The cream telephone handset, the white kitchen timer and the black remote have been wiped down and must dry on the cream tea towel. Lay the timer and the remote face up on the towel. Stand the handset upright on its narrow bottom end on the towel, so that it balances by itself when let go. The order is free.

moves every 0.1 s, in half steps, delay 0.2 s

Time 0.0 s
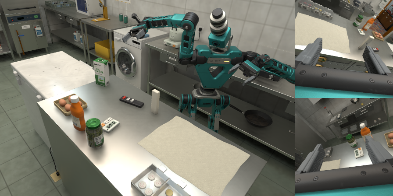C533 R481593546454521414422535551094e566568552 L629628499418528450443473578094e742641533

hold
R508510494504500499500
R521524484509500498500
R538542471518502497500
R551560461526504495500
R559570455530504493500
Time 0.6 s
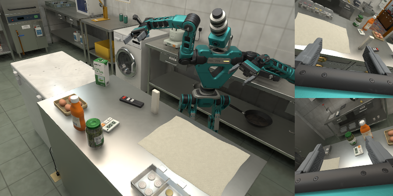C533 R484597543454526415422534553094e568569549 L629628499418528450443473578094e742641533

R562574453530502493500
R562576453531502494500
R562574453531502494500e576584442
R563574454531502494500e569612435
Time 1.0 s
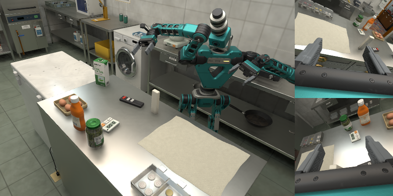C533 R497612533453546424425525561094e582579536 L629628499418528450443473578094e742641533

R563574454530504493500e560636437
R558568458528504494500e542656443
R552560463525502493500e518662454
R547554466524500495500e498658471
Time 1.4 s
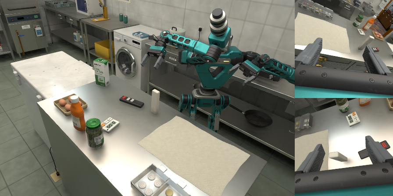C533 R512630522454566440428512569094e599612519 L629628499418528450443473578094e742641533

R547554466524500495500e500648490
R546554465524502495500e500628507
R537542472516500495500e501594512
R525528483510500497500e498558511
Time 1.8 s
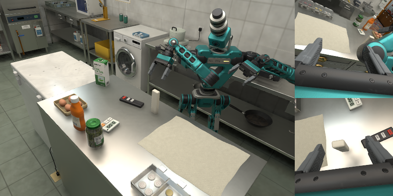C533 R522641516456576452429504571094e600638516 L629628499418528450443473578094e742642533

R511512492506500498500e498530504
hold
R500500500
hold
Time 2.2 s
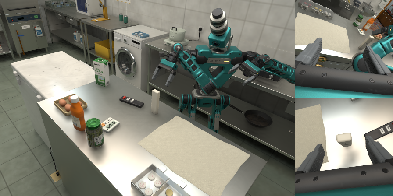C533 R526646512457580458430500571094e600653518 L629628499418528450443473578094e742641533

R500500500500500500488
R494512495
R489528488
R485542484500502500500e498536511
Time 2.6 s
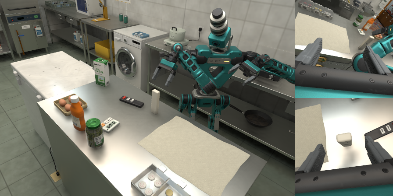C533 R526646512457580458430500571087e600652518 L629628499418528450443473578094e742641533

R483550481e495546514
R481548482e488548514
R483540485497500500500e483548513
R490528490e488536511
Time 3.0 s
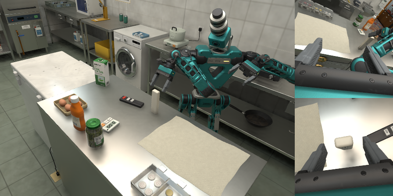C533 R522656508457580459430500572082e600660520 L629628499418528450443473578094e742641533

R494520495500500500500
R498510497
hold
hold
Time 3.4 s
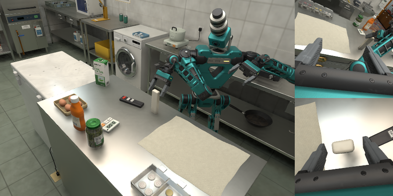C533 R520661506457580458431500572082e597667522 L629628499418528450443473578094e742641533

R500500500500500500460
R500500500500500500460
R500500500500500500460
R500500500500500500460
R500500500500500500460
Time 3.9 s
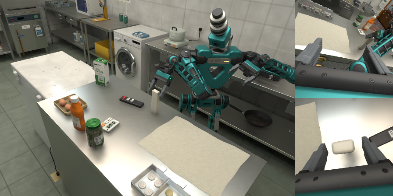C533 R520662506457580458431500572074e598667523 L629628499418528450443473578094e742641533

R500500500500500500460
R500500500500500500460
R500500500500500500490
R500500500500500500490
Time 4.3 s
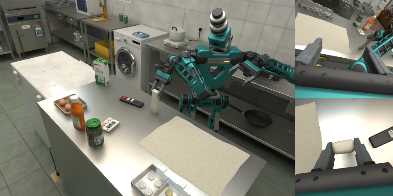C533 R520662506457580458431500572046e598667523 L629628499418528450443473578094e742641533

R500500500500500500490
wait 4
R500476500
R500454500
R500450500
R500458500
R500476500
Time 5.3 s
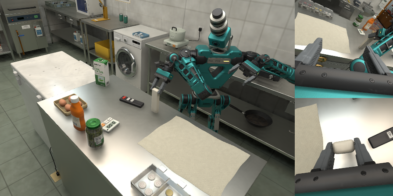C533 R520657506457580458431500572047e596664520 L629628499418528450443473578094e742641533

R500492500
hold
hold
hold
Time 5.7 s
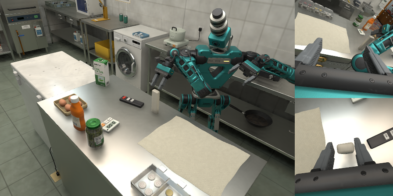C533 R520651506457580458431500572046e594660518 L629628499418528450443473578094e742641533

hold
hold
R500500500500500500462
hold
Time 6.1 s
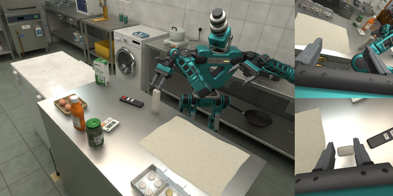C533 R520651506457580458431500572038e594660518 L629628499418528450443473578094e742641533

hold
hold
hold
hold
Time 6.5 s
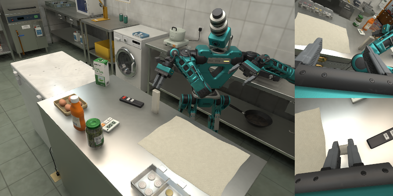C533 R520651506457580458431500572016e594660518 L629628499418528450443473578094e742641533

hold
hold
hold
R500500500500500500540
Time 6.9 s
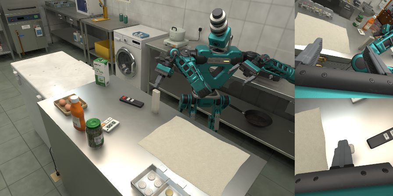C533 R520651506457580458431500572000e594660518 L629628499418528450443473578094e742641533

R500500500500500500540
R500500500500500500540
R500500500500500500540
R500500500500500500540
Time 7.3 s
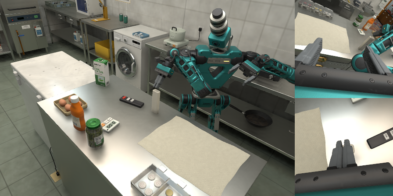C533 R520651506457580458431500572009e594660518 L629628499418528450443473578094e742641533

R500500500500500500540
R500500500500500500540
R500500500500500500540
R500500500500500500532
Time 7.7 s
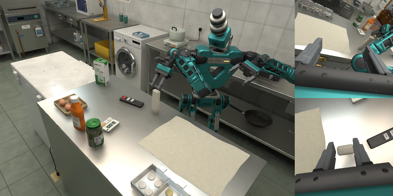C533 R520651506457580458431500572045e594660518 L629628499418528450443473578094e742641533

hold
hold
hold
hold
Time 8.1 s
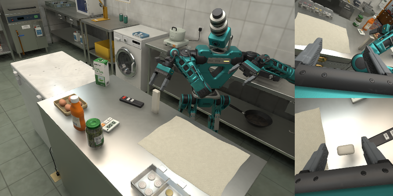C533 R520651506457580458431500572081e594660518 L629628499418528450443473578094e742641533

hold
R511510512
R520522523
R510536513
R495544494
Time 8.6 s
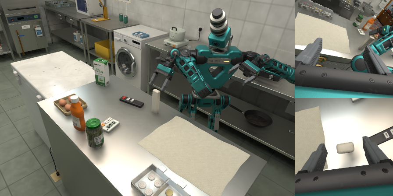C533 R522653508457580458431500572082e595661519 L629628499418528450443473578094e742641533

R489538488
R491526492
R498512497
hold
